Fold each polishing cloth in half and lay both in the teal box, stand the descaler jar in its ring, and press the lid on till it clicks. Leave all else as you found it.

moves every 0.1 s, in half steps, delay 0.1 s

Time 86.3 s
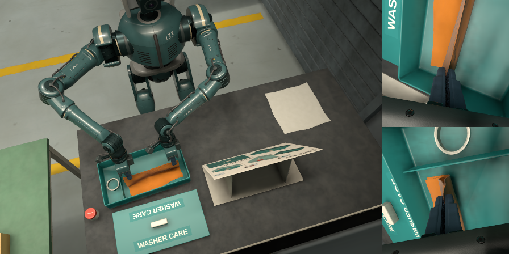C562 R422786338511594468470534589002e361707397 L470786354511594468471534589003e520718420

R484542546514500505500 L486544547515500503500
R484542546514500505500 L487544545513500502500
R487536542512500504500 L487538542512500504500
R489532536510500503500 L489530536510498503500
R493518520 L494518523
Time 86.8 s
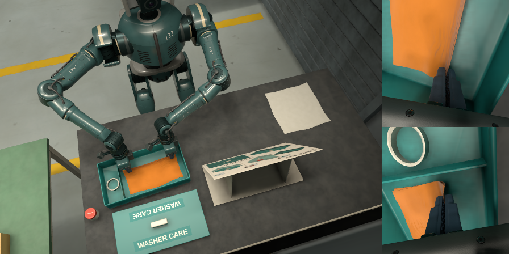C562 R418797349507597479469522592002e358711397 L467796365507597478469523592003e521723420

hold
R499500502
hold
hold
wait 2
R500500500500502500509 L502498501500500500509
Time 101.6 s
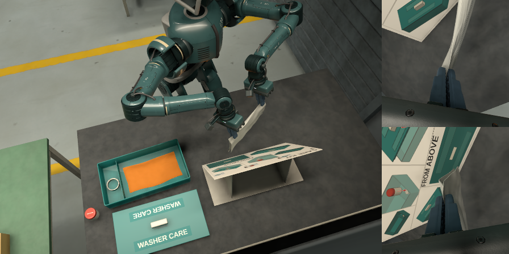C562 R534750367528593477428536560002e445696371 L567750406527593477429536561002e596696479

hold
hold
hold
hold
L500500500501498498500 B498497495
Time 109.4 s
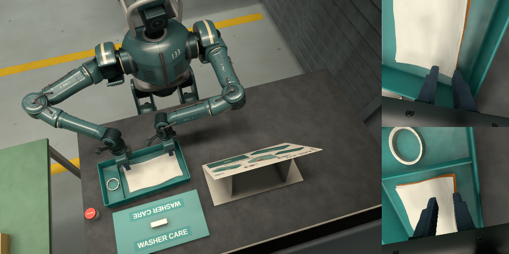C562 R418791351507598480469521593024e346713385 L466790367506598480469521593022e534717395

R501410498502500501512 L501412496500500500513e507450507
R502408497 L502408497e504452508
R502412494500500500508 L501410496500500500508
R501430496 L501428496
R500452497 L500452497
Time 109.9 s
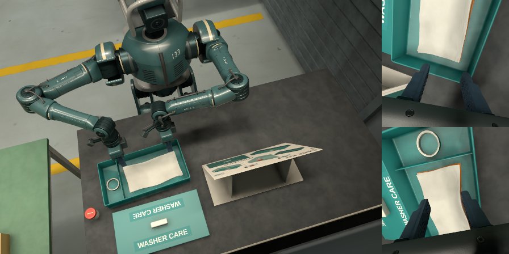C562 R418766351507598480469521593050e345706388 L466765367506598480469521593050e536704397

R501476498 L501476498
R501492498
hold
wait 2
R500500500 L500500500
R494504491 L509500501
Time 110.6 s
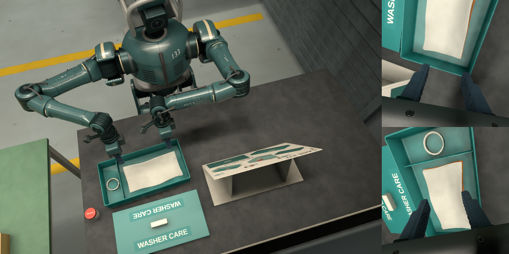C562 R418759350507598480469521593050e345705389 L466759366506598480469521593050e536702397

R483508476503500502500 L521500505503500500500
R468516455505500504505 L542500510506500502500
R454524434508500503500e502504497 L561500514508500503500
R443530422508500503507e504504495 L573500518510500503500
R440530415508500503500 L576500521510500503500
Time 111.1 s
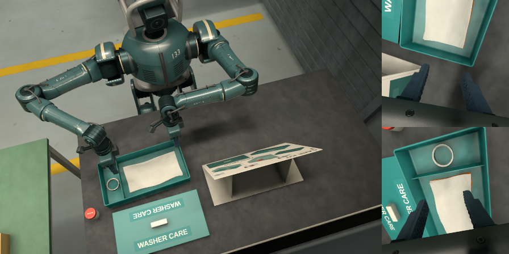C562 R411763340505599485469516594058e345706388 L476759369505599484469517594050e544702400

R440532415509500504504 L578500519510500503500e571506539
R442532416509500504500 L578502519510500503500e564502541
R441530418508500503503 L578502519509500501500
R439530417508498503500 L576500521509500501500
R440530415508498503504 L576500521510500503500
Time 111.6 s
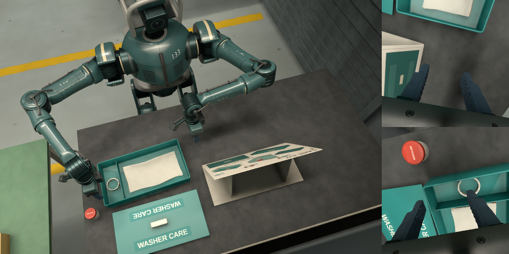C562 R396771318503600493468507595065e350707383 L496759374502600492469508595050e561704411

R444532417508500506500 L576500521510500503500
R450528429506500505500 L567500516509500501500
R463520446505500504500 L551500512506500502500
R477510466 L530500507504500501500
R491504486 L512500504
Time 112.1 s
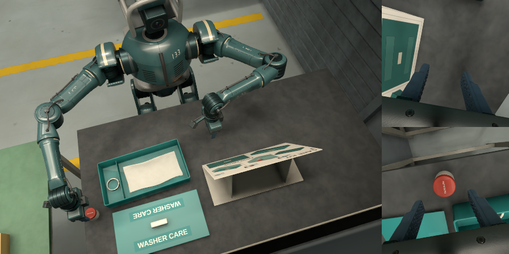C562 R384778300500600500468500595069e363712372 L513759378500600499469501595050e574707422

hold
L500500500
hold
R502512501
R505534504
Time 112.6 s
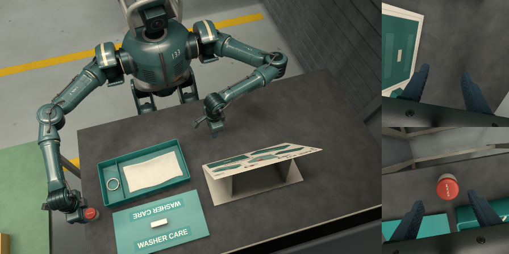C562 R383778299500600500468500595069e364713371 L514759379500600500469500595050e574708423

R505556506500500500497
R505566506
R504564505500500500496
R502552501
R500534500e506512495
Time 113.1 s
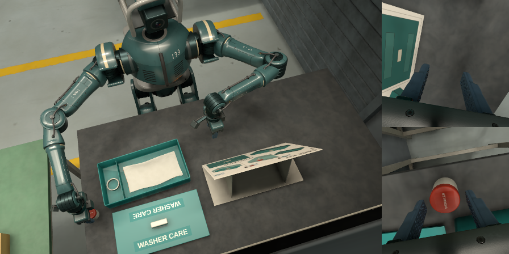C562 R384792300500600500468500595062e365718371 L514759379500600500469500595050e574708423

R500516500e504502495
Re504500501
hold
hold
R500498500500500500468
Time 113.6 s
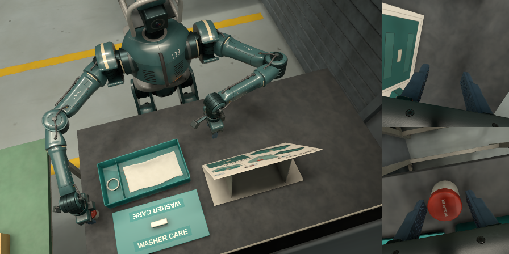C562 R384796300500600500468500595062e366720370 L514759379500600500469500595050e574708423

hold
hold
hold
hold
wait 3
R500480500
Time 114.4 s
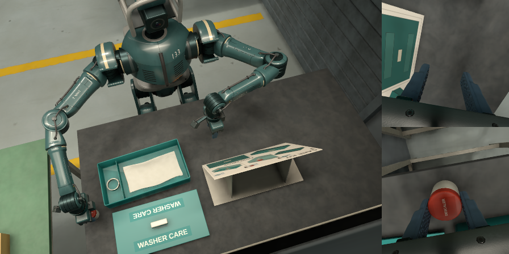C562 R384795300500600500468500595045e366719370 L514759379500600500469500595050e574708423

R500454500
R502426501
R506414509
R515418531
R527434554
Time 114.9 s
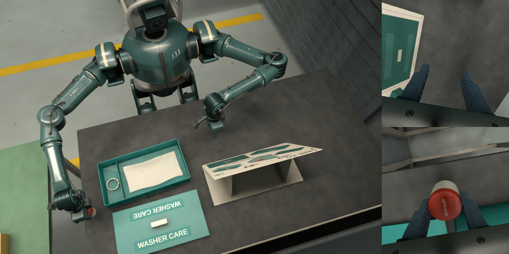C562 R385782301500600499468500595045e363714372 L514759379500600500469500595050e574708423

R540460578e452472539
R548484591e454482541
R550498598e458494538
R548502594501502498500e467496533
R540502578
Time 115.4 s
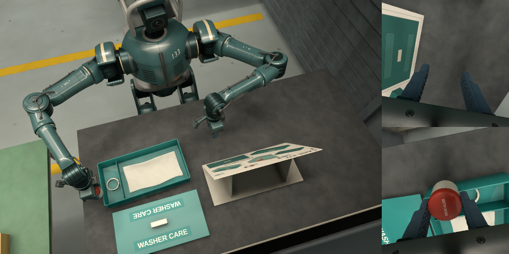C562 R394773321499600499468501595045e351708381 L514759379500600500469500595050e574707423

R527502554
R515502528503500500500
R506502509
hold
hold
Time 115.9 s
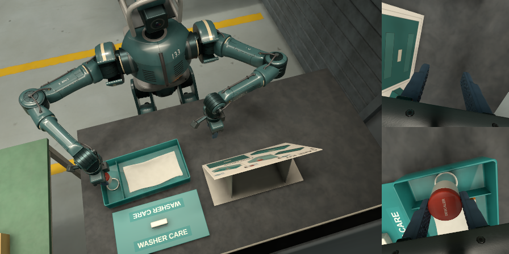C562 R400773333500600500468500595045e348708385 L514759379500600500469500595050e574708423

R503518502
R506536505
R506554505
R503560502
R502556501
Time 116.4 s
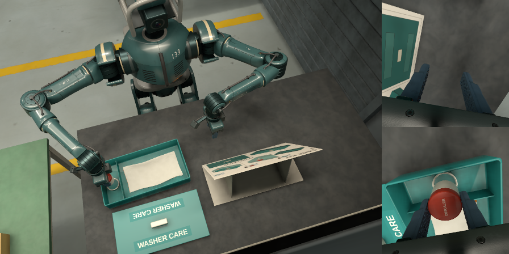C562 R401780333500600500468500595045e348709384 L514759379500600500469500595050e574708423

R500546500
R500536500
R500528500
R500522500
R499522502
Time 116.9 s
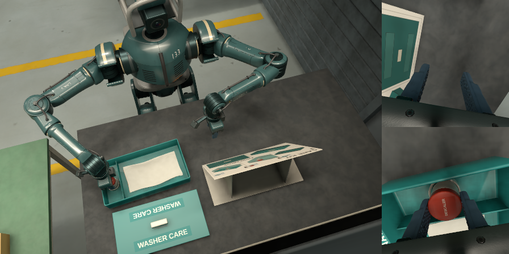C562 R401791333500600500468500595045e349713382 L514759379500600500469500595050e574707423

R499514502
hold
hold
R499506502500500500517
hold
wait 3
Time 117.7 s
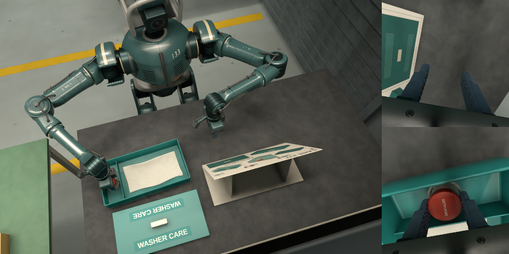C562 R401794333500600500468500595045e350714382 L514759379500600500469500595050e574708423

hold
hold
hold
R500494500
R500478500
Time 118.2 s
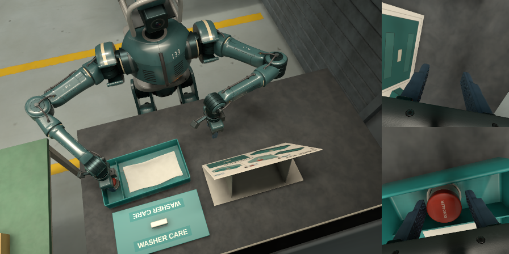C562 R401795334500600500468500595062e350714382 L514759379500600500469500595050e574708423

R500456500
R500432500e492476511
R498416496e496468509
R493412483500508500500
R486424465500518500497
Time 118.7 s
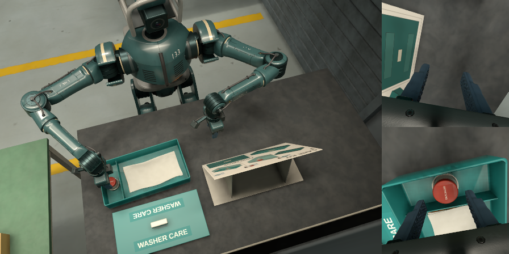C562 R401779333500600499469500595062e348710384 L514759379500600500469500595050e574707423

R477454444500528500500
R471482427500534500500
R468500421502538501500
R470504419500538500500
R468506421500538500500
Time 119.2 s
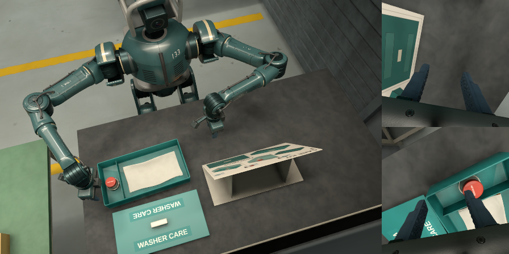C562 R395771317500600501496499600059e353707380 L514759379500600500469500595050e574707423

R467508422500538500497
R469508423499536502500
R471506425497536500500
R477504439497528500500
R482504457499520502500
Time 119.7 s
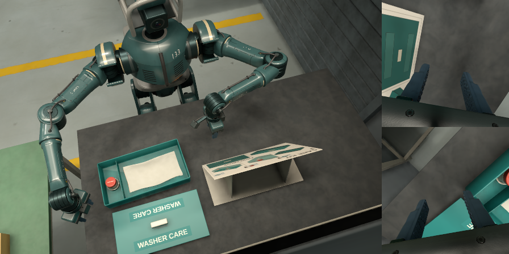C562 R387772297501600500529500596056e367710370 L514759379500600500469500595050e574707423

R491504479499510502500
hold
R498500499
hold
hold
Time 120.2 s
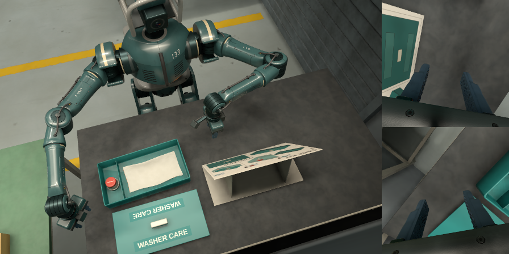C562 R385773293500600500535500594056e373712367 L514759379500600500469500595050e574707423

B499500501
B497498507
B494493518
B490487533
B486482546
B482478557
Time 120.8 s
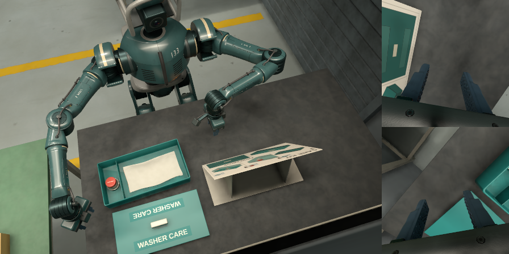C562 R389773292500600500532500595056e375712364 L514759382500600500466500594050e573707431

B479474566
B477472573
B477470578
B476469579
B477469578
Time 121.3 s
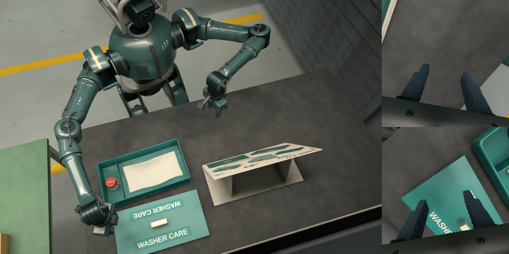C562 R418773287500600500506500600056e386712354 L517759405500600500443500582050e562707466

B477471574
B479474568
B482477560
B485481549
B488486537
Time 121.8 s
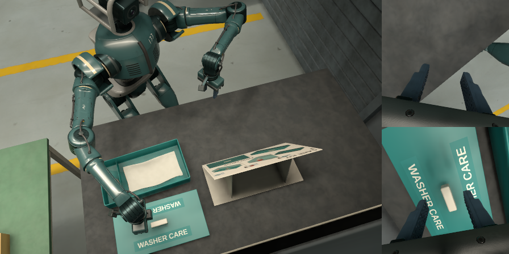C562 R448773289500600500481500598056e399712346 L513759429500600500424500565050e541707499

B492491523
B497496510
hold
hold
hold
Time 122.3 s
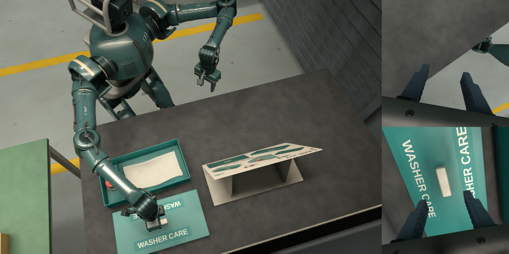C562 R456773291500600500473500596056e403712344 L510759436500600500419500559050e533707508

hold
hold
R501522498
R501548498
R501572498
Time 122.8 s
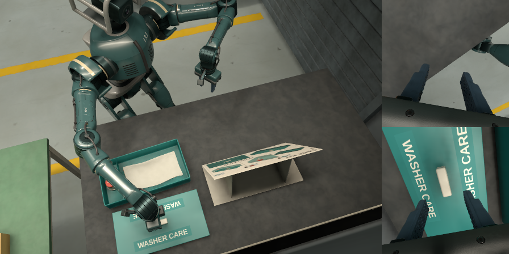C562 R456774291500600500473500596056e403712344 L510759436500600500419500559050e533707507

R501582496500498500491
R500580497
R500570500500500500489
R500556500
R500544500
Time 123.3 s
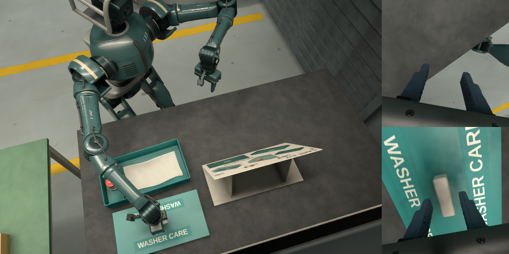C562 R456793291500600500473500596040e407722345 L510759436500600500419500559050e533707507

R500524500
hold
hold
hold
R500504500500500500460
hold
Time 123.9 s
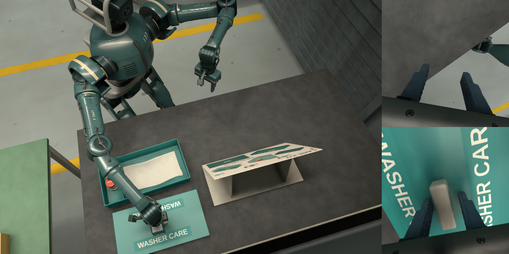C562 R456799291500600500473500596040e409726345 L510759436500600500419500559050e533707507

hold
hold
hold
hold
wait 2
R502482501
